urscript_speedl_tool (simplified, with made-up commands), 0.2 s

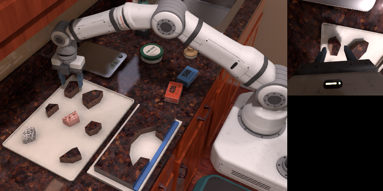R -252 939 983, 0 100 0, 97 0 -23, 59. Camera 996, 1 71 70, 100 -2 0

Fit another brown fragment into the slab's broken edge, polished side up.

speedl(in_tool([0.003, -0.002, 0.045, 0.00, 0.00, 0.00]), a=5)
rq_move(119)
